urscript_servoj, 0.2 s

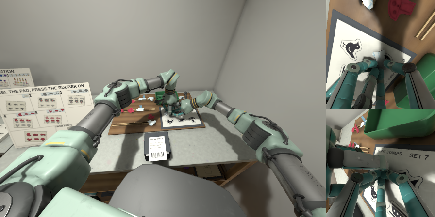R joints 74 8 -84 51 -75 61 -82, 624 113 36, 2 78 -62, 1 -62 -78, 0, tips 0 -8 146, 3 6 145, -7 6 147. L joints 84 18 -86 60 -131 107 87, 628 136 34, 1 0 -100, 20 98 1, 17, tips 0 17 146, 14 -9 146, -13 -8 146. Torso joints 297. Base. Camera 108 24 538, 71 21 -67, 28 -96 0
servoj([1.2991, 0.1412, -1.4655, 0.8898, -1.3106, 1.0560, -1.4374]) # right
rq_move(255) # right
set_thumb([0.000, -0.008, 0.146]) # right
set_index([0.003, 0.006, 0.145]) # right
set_middle([-0.007, 0.006, 0.147]) # right
servoj([1.4594, 0.3107, -1.5039, 1.0508, -2.2855, 1.8689, 1.5175]) # left
rq_move(225) # left
set_thumb([0.000, 0.017, 0.146]) # left
set_index([0.014, -0.009, 0.146]) # left
set_middle([-0.013, -0.008, 0.146]) # left
set_torso([0.297])
set_base([0.000, 0.000, 0.0000])

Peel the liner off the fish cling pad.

servoj([1.2938, 0.1427, -1.4564, 0.8901, -1.3031, 1.0517, -1.4456]) # right
rq_move(211) # right
set_thumb([0.000, 0.013, 0.132]) # right
set_index([-0.021, -0.012, 0.123]) # right
set_middle([0.022, -0.012, 0.122]) # right
servoj([1.4507, 0.3100, -1.5027, 1.0490, -2.2854, 1.8624, 1.5210]) # left
rq_move(252) # left
set_thumb([0.000, 0.003, 0.139]) # left
set_index([-0.002, 0.001, 0.136]) # left
set_middle([0.002, 0.001, 0.137]) # left
set_base([0.000, 0.000, 0.0002])
